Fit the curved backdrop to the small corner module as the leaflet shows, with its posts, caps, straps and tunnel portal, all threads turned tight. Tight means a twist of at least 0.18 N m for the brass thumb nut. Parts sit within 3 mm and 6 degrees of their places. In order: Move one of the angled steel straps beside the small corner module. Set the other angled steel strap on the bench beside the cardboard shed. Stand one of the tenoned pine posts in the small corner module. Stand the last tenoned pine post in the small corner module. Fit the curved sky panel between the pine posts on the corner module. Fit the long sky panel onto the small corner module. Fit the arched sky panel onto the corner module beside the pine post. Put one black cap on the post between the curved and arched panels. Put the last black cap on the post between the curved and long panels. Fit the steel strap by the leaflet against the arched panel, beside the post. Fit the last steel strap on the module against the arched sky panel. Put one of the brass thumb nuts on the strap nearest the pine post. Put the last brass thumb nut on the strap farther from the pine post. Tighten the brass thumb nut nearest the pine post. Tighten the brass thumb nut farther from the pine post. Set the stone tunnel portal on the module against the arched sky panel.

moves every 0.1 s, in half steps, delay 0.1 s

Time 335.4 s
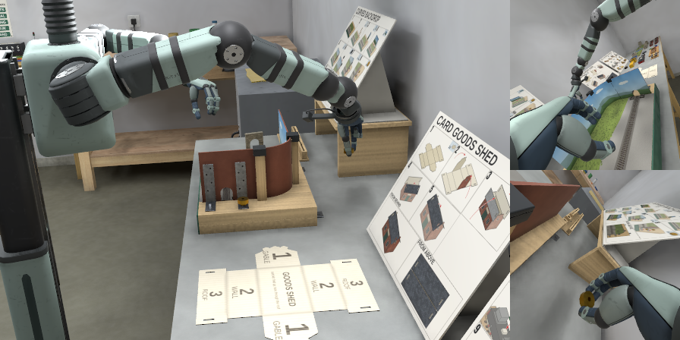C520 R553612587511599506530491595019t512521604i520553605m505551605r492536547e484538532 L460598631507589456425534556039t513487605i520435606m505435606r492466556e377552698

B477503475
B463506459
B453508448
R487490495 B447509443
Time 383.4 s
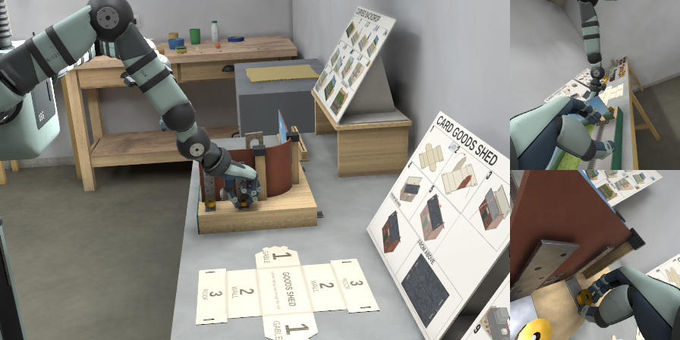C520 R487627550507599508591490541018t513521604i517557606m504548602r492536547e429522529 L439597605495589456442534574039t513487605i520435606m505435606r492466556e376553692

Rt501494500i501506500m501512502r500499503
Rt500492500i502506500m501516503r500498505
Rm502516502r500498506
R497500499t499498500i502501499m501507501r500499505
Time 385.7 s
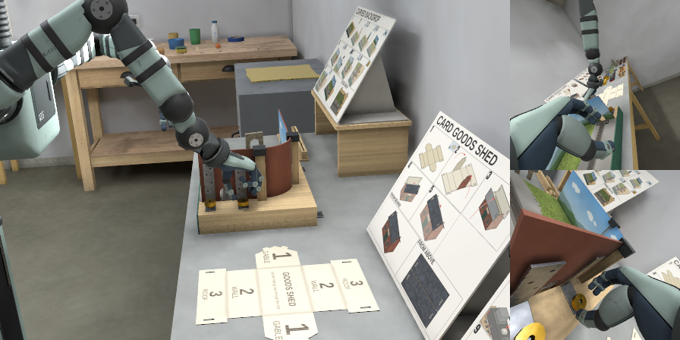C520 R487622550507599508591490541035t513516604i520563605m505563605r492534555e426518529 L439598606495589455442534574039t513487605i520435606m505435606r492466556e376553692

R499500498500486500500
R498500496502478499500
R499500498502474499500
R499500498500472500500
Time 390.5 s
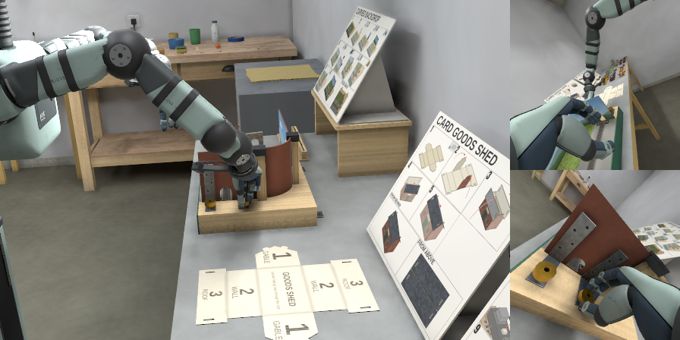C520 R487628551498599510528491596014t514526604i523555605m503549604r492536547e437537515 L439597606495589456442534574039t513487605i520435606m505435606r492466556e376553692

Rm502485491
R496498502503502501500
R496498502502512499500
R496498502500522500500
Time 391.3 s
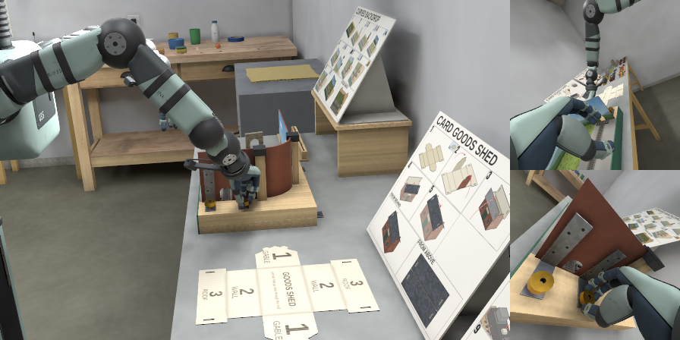C520 R488628551501599510549491587014t511526603i522554605m505551605r492536547e435531518 L439598606495589455442534574039t513487605i520435606m505435606r492466556e376553692

Rt507535481i494474488m499485492
hold
hold
Rt510535481i496474488m499484492
R494498502503504501500
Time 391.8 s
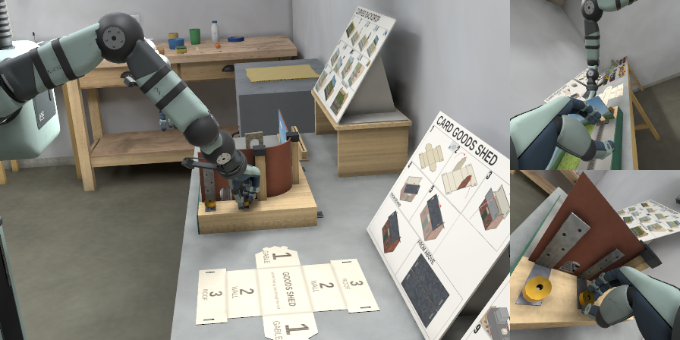C520 R487628551502599510553491584015t509526603i520555605m504551605r492536547e434530519 L439597606495589456442534574039t513487605i520435606m505435606r492466556e376553692

R494498502502520499500m501484491
R496496502500528500500
R496496502500518500500
Rt511535481i497473487m501488493
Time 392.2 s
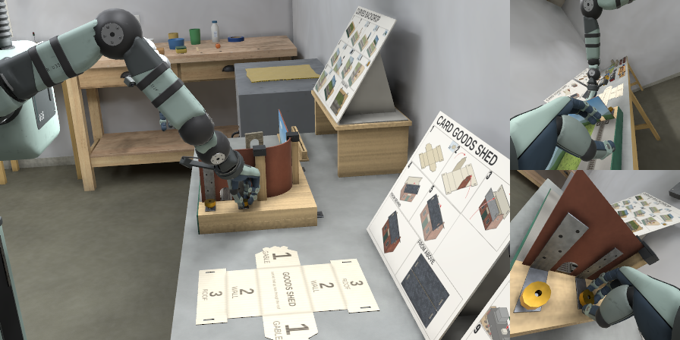C520 R488628550503599510564490576012t510527603i519555606m504547604r492536547e433528520 L439598606495589456442534574039t513487605i520435606m505435606r492466556e376553692

R489496505m500490494
hold
R490496506501504502500
R490496506503518501500
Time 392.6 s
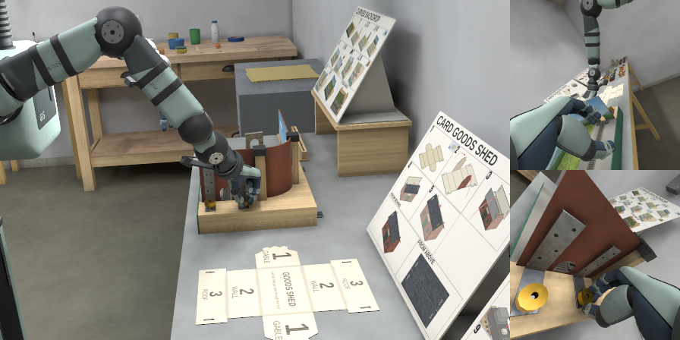C520 R488628550504599510566490575012t510527603i518555605m506548604r492536547e433527521 L439598605495589456442534574039t513487605i520435606m505435606r492466556e376553692

R488496507503526501500
R488496507501518502500
hold
R490496506t513533481i499474488
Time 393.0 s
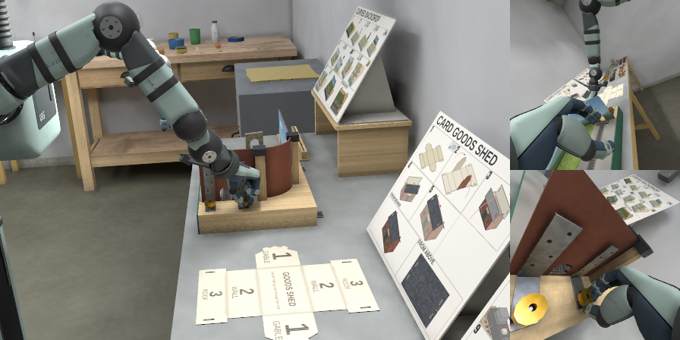C520 R488628550505599509575490565011t508528603i518555605m506548604r492536547e432525522 L439598606495589456442534574039t513487605i520435606m505435606r492466556e376553692

hold
Rt509525485i500480492m498489494
Rt505508496i501491496m499495497r500499503
Rt503487505i501505500m499507501r500499504
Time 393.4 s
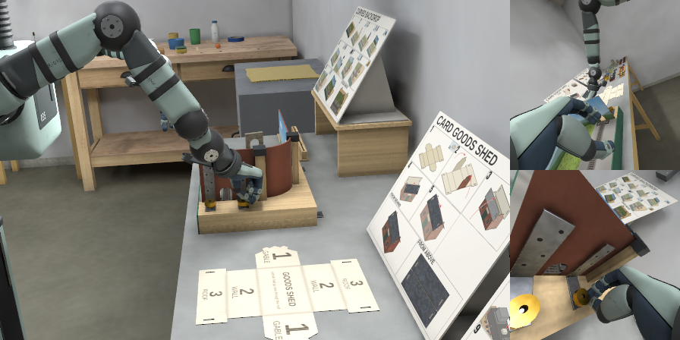C520 R489627550506599510576490564000t510542598i518549604m507547603r492536547e431525522 L440598605495589456442534574039t513487605i520435606m505435606r492466556e376553692

Rt503475507i501513501m499515502r500497506
Rt503473507i502513501m500514502r500498506
Rt505469507i502511501m500510502r500500505
Rt508469505i501504500r500501503
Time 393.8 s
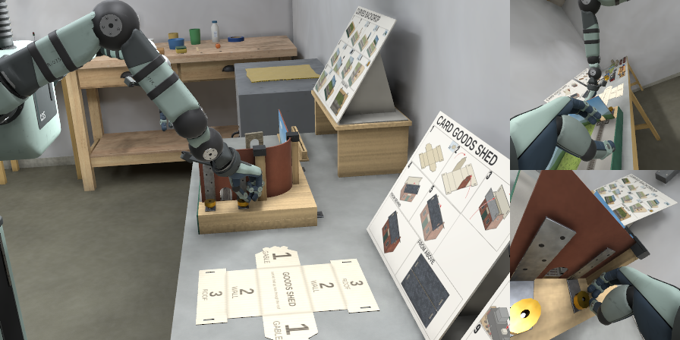C520 R489626551506599510575489565010t505536599i519559605m506559604r492533552e431524522 L439597606496589456442534574039t513487605i520435606m505435606r492466556e375553692

Rt512471503
Rt508487501i500499500
Rt501504500
Rt498510500
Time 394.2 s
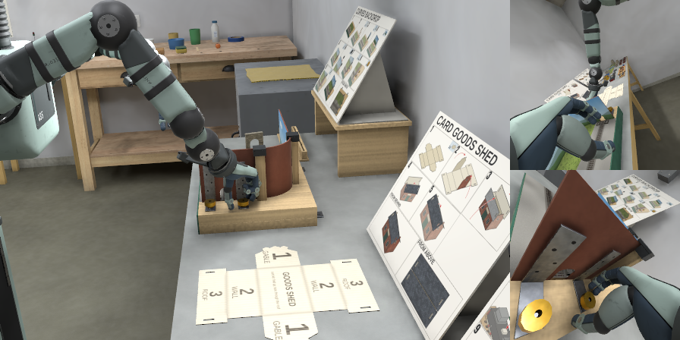C520 R487627551504599510575490565045t516505604i520563605m506562605r492534555e431525523 L439598606496589455442534574039t513487605i520435606m505435606r492466556e376553692

Rt497510500
hold
hold
hold
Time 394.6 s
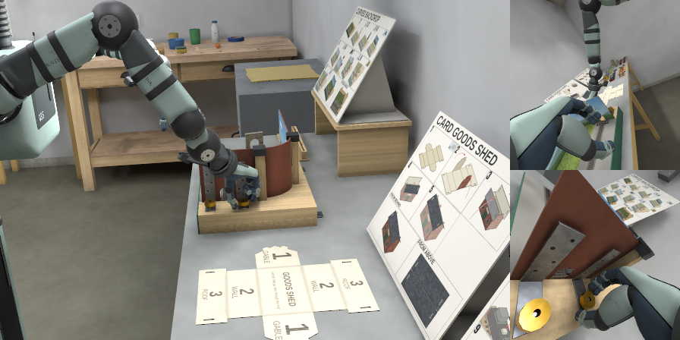C520 R487627551504599510575490565035t513515605i520563605m506562605r492534555e432525523 L439597606495589455442534574039t513487605i520435606m505435606r492466556e376553692

hold
hold
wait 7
R499484498
R499472498500502500500
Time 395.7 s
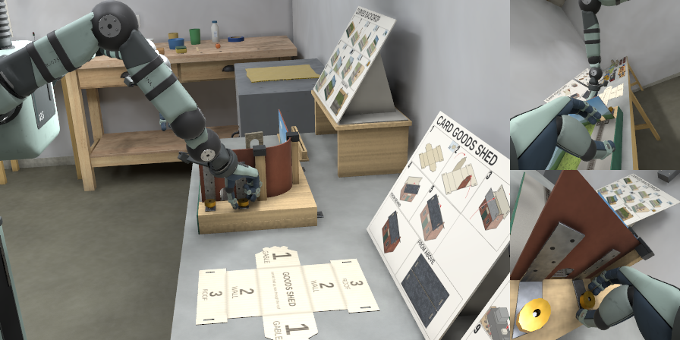C520 R487626551504599510575490565034t513516605i520563605m506562605r492534555e431524523 L439598606495589455442534574039t513487605i520435606m505435606r492466556e376553692

R497478497500508500500
R497488497499512498500
R497494497502514499500
R498496496502516499500
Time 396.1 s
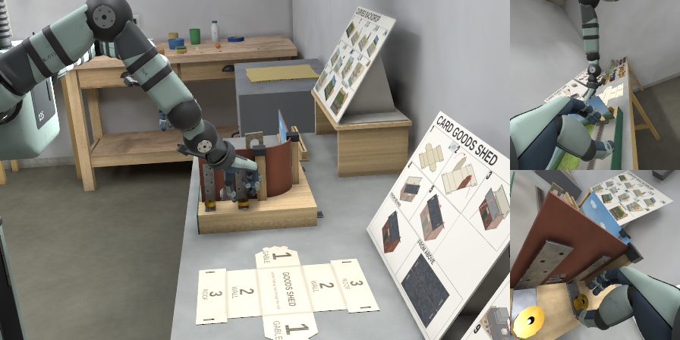C520 R487623551505599510580490559034t513516605i520563605m506562605r492534555e429521524 L439597606496589455442534574039t513487605i520435606m505435606r492466556e376553692

R498496496500516500500
R497496497500514500500
R497496497500514500500
R497498497500514500500
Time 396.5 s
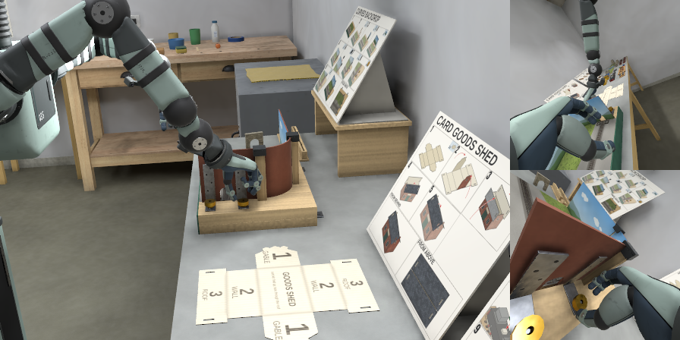C520 R487623551506599510587490549034t513516605i520563605m506562605r492534555e428519526 L439598606495589455442534574039t513487605i520435606m505435606r492466556e376553692

R499498498500512500500
R499498498500510500500
R498498496500508500500
hold
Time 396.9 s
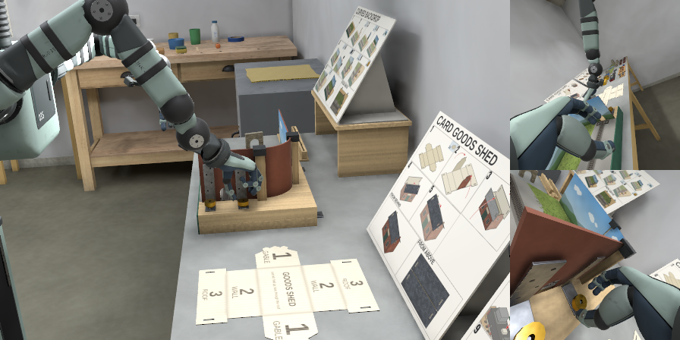C520 R487622550507599509590490542034t513516605i520563605m506562605r492534555e427518528 L439598606495589455442534574039t513487605i520435606m505435606r492466556e376553692

R497498499500502500500
hold
hold
hold
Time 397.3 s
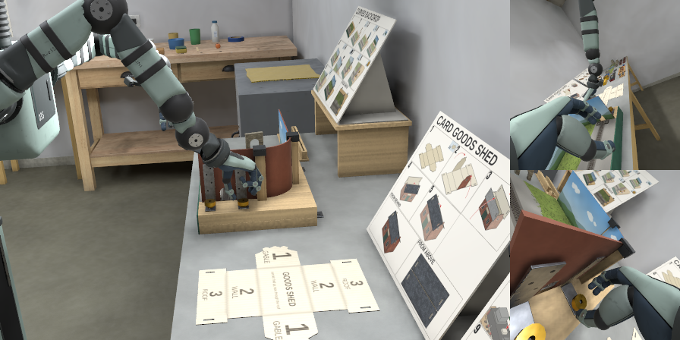C520 R487622551507599509591490541034t513516605i520563605m506562605r492534555e427518528 L439597606495589455442534574039t513487605i520435606m505435606r492466556e376553692

hold
R498500496500492500500
R499500498500482500500
R497500499500476500500
R499498498501472497500
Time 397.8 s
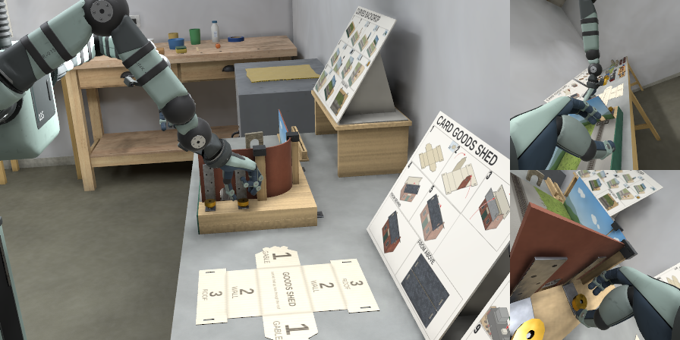C520 R487622551506599509585490551034t513516605i520563605m506562605r492534555e428519526 L439597606496589455442534574039t513487605i520435606m505435606r492466556e376553692

R497500499502472499500
R497500499500472500500
R497500499500470500500
R497500499500470500500
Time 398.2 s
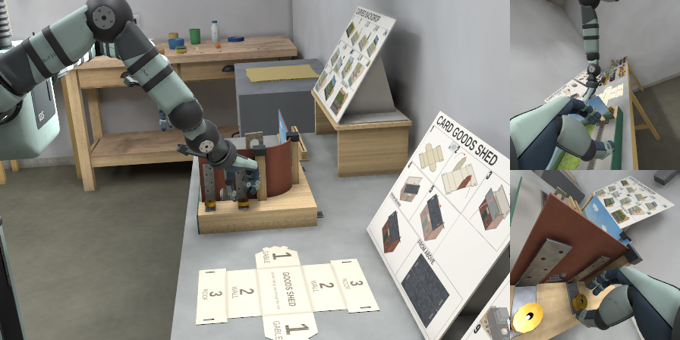C520 R487623551504599510572490569034t513516605i520563605m506562605r492534555e430522521 L439597606496589455442534574039t513487605i520435606m505435606r492466556e376553692

R498498496500470500500
R499500498500472500500
R498500501500470500500
R497500503500470500500m500501500
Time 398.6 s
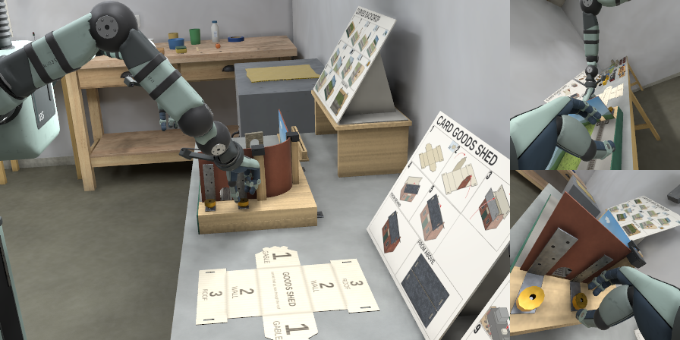C520 R487623550502599510555490583034t513516605i520563605m505562605r492534555e433526518 L439597605495589456442534574039t513487605i520435606m505435606r492466556e376553692

R496500506500470500500
R493500509501470502500
R491500510501470502500m501503500
R494502511500472500500m502504500
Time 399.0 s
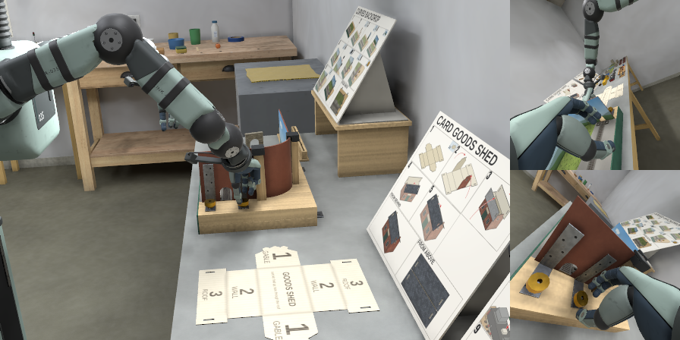C520 R487623551499599511535490593034t513516605i520563605m505562605r492534555e435532515 L439597605496590456442534574039t513487605i520435606m505435606r492466556e376553692

R499512503499482498500m501501500
R499520498500492500500
R497518499m500499500
R497510499
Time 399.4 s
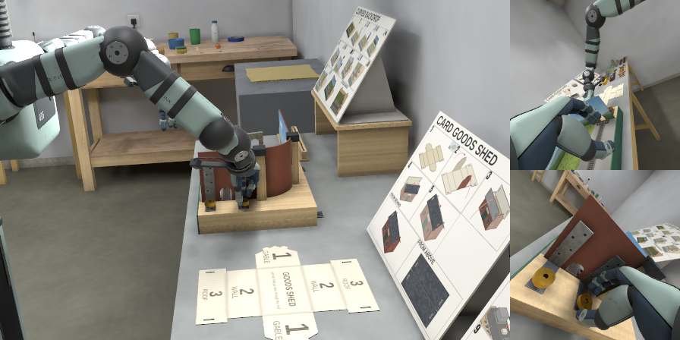C520 R487627551498599511527490596034t513516605i520562605m506563605r492534555e436537515 L439598606496589456442534574039t513487605i520435606m505435606r492466556e376553692

R497504499
R497502499
hold
hold
hold
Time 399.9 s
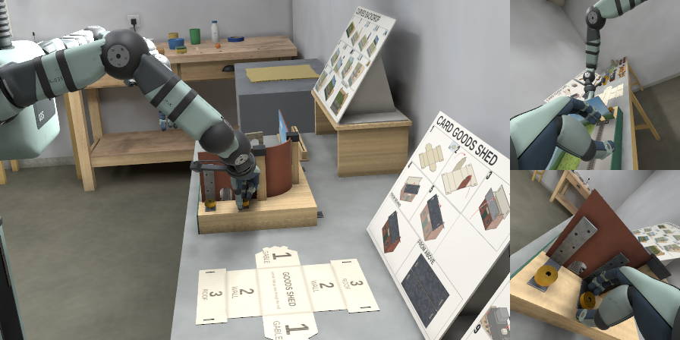C520 R487628551498599511527490596034t513516605i520562605m506562605r492534555e437537515 L439597606496589455442534574039t513487605i520435606m505435606r492466556e376553692

R499500498499498498500t500504500i500497500m500496500
Rt500505500i500495500m500495500
Rt500505500m500495500
Rt500505500i500495500m500495500
Rt500505500i500495500m500495500
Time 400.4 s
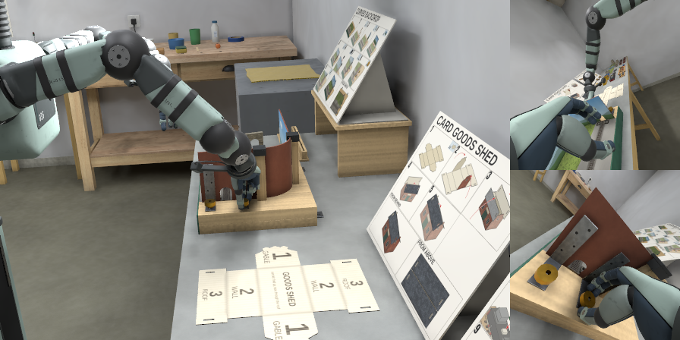C520 R487628551498599510526490596025t513520605i520558605m506558605r492534555e437537515 L439598606495589455442534574039t513487605i520435606m505435606r492466556e376553692

Rt500500499i500495500m500495500
Rt500499500i500499500m500494500
Rt500506499i499497499m499498499
R497500497t501516496i499494498m499495497r500500498
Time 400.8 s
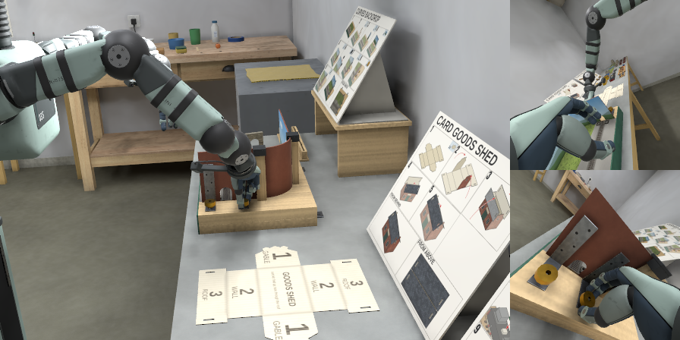C520 R487628551498599510526490596022t512520605i520555606m506553606r492534555e437537515 L439598606495589455442534574039t513487605i520435606m505435606r492466556e376553692

Rt502522493i498492497m499493496
Rt502517495i499493498m500494497r500500497
Ri499492498m500493497
Rr500500498
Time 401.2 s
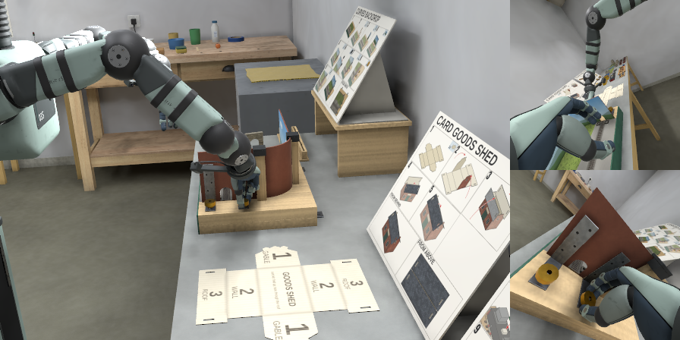C520 R487628551498599510527491596019t512523604i520555605m505554605r492534552e437537515 L439597606495589455442534574039t513487605i520435606m505435606r492466556e376553692

Rt502516495m500492497r500500498
Rt502517495r500500498
Ri498491497r500500498
R497498499500502500500t502518495r500500498
R496498500500516500500r500500498
R496496500502530499500t502519494m499491496r500501498
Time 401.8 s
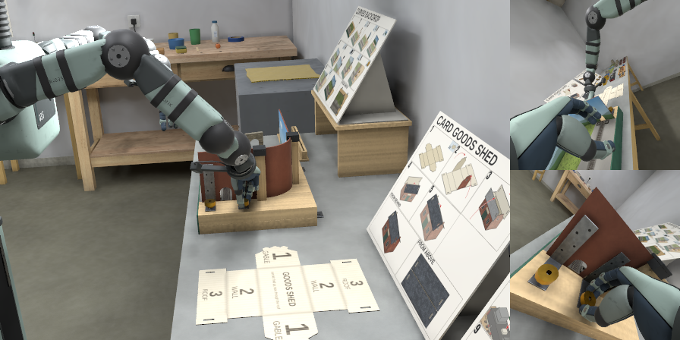C520 R487628551499599510532491594019t511523604i520554605m505554605r492534549e436536516 L439598606495589456442534574039t513487605i520435606m505435606r492466556e376553692

R496496500502522499500t503519494i498491497
Rt505520494r500501499
Rt507522493i498490497m500489496r500501499
hold
hold
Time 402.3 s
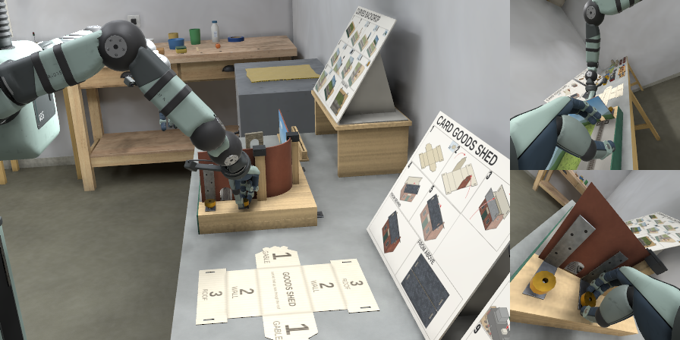C520 R487628551500599511540490591018t510523604i520554605m505554606r492536547e435533516 L439598606495589456442534574039t513487605i520435606m505435606r492466556e376553692

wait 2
R498496501
hold
R496496502
hold
Rt508522492
hold
R496496502500510500500
R496496502500526500500
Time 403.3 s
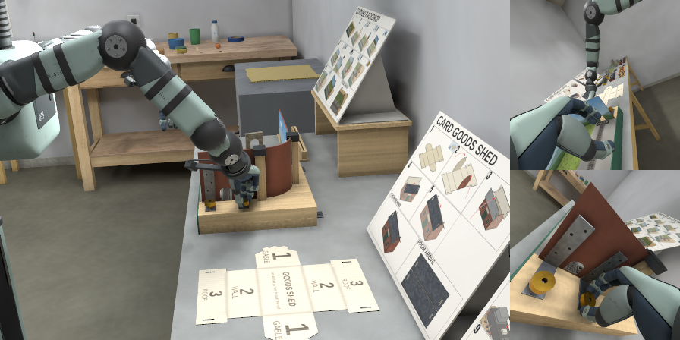C520 R487628551500599511541490591018t511523604i519554605m505554606r492536547e435533517 L439598606495589456442534574039t513487605i520435606m505435606r492466556e376553692

R496496502500528500500
hold
hold
hold
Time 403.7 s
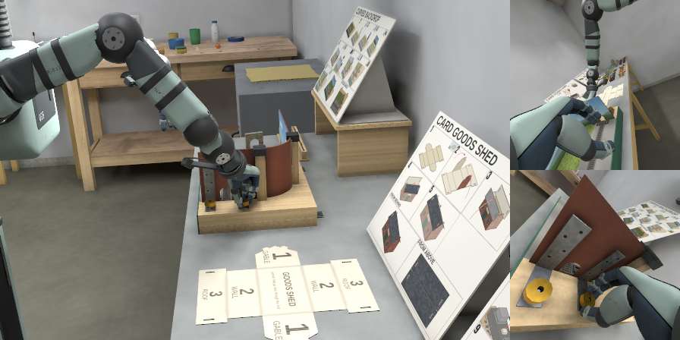C520 R487628551502599511553490584018t509523604i520554605m505553605r492536547e434530518 L439597606495589456442534574039t513487605i520435606m505435606r492466556e376553692

R494496502503518501500t510522492
R494496502503532501500
R494498502500524500500
hold
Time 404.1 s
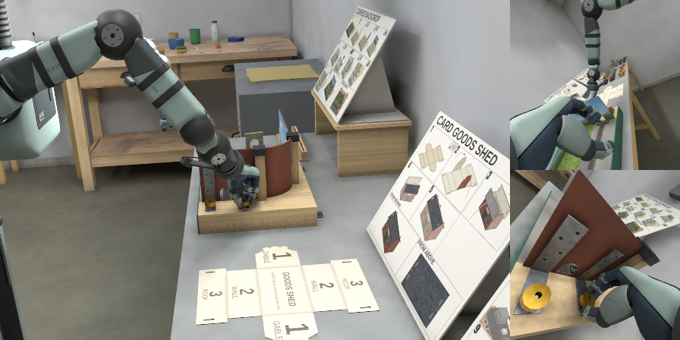C520 R487628551503599511564490576017t509523604i520554605m505553605r492536547e433527520 L439598605495589456442534574039t513487605i520435606m505435606r492466556e376553692

Rt512522492m499491495
hold
Rt513522492i498490496
hold
